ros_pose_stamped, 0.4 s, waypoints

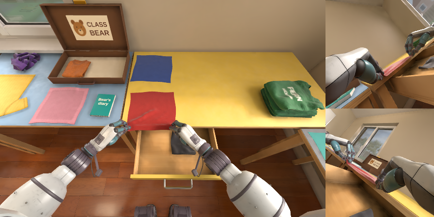R 482 -55 754, 60 50 -62, 47 40 79, 0, tips 20 51 153, 30 62 155, 9 62 155. L 480 191 757, 60 -51 -62, -47 39 -79, 0, tips 19 -53 153, 30 -65 155, 6 -62 154. Base. Head 0 58. Camera 193 0 1409, 53 0 -85, 0 -100 0
right_pose: {position: {x: 0.4815, y: -0.0554, z: 0.7544}, orientation: {x: 0.379, y: 0.815, z: 0.396, w: 0.186}}
right_gripper: {position: 0.0000}
right_thumb: {thumb_x: 0.0203, thumb_y: 0.0514, thumb_z: 0.1535}
right_index: {index_x: 0.0300, index_y: 0.0624, index_z: 0.1548}
right_middle: {middle_x: 0.0090, middle_y: 0.0616, middle_z: 0.1554}
left_pose: {position: {x: 0.4803, y: 0.1905, z: 0.7567}, orientation: {x: -0.381, y: 0.814, z: -0.397, w: 0.186}}
left_gripper: {position: 0.0000}
left_thumb: {thumb_x: 0.0194, thumb_y: -0.0531, thumb_z: 0.1529}
left_index: {index_x: 0.0304, index_y: -0.0646, index_z: 0.1555}
left_middle: {middle_x: 0.0059, middle_y: -0.0617, middle_z: 0.1536}
base: {forward: 0.0000, left: 0.0000, turn_left: 0.000}
head: {pan: 0.002, tilt: 1.012}

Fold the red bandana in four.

right_pose: {position: {x: 0.5091, y: -0.0566, z: 0.8101}, orientation: {x: 0.401, y: 0.850, z: 0.311, w: 0.142}}
right_thumb: {thumb_x: 0.0259, thumb_y: 0.0863, thumb_z: 0.1365}
right_index: {index_x: 0.0285, index_y: 0.0386, index_z: 0.1433}
right_middle: {middle_x: 0.0067, middle_y: 0.0489, middle_z: 0.1480}
left_pose: {position: {x: 0.5084, y: 0.1892, z: 0.8124}, orientation: {x: -0.399, y: 0.849, z: -0.314, w: 0.143}}
left_thumb: {thumb_x: 0.0258, thumb_y: -0.0859, thumb_z: 0.1371}
left_index: {index_x: 0.0284, index_y: -0.0382, index_z: 0.1437}
left_middle: {middle_x: 0.0068, middle_y: -0.0526, middle_z: 0.1486}
